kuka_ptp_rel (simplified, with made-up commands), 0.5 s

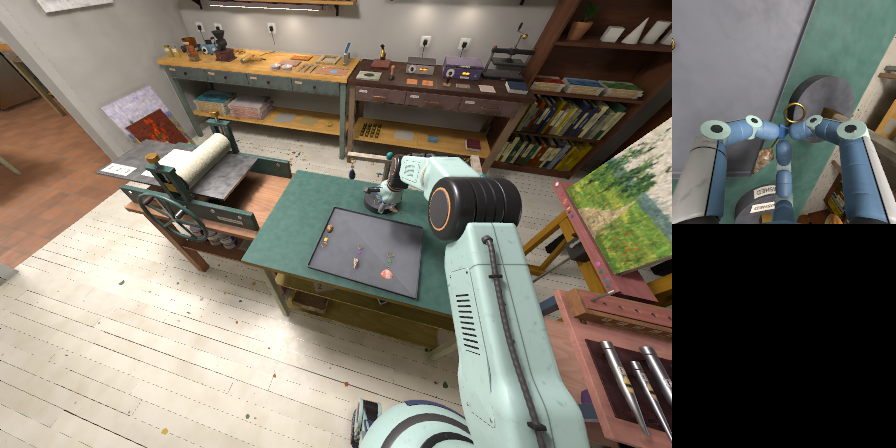R joints -14 59 59 5 40 22, 710 201 119, 29 15 -94, 94 -22 26, 13, tips 0 -15 133, 13 7 133, -13 7 133. Torso joints 320. Base. Camera 43 229 767, 62 16 -77, 24 -97 0

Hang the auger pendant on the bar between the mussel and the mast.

PTP_REL {A1 -2.01, A2 -5.76, A3 10.97, A4 3.89, A5 -19.96, A6 11.50}
GRIP(0.0)
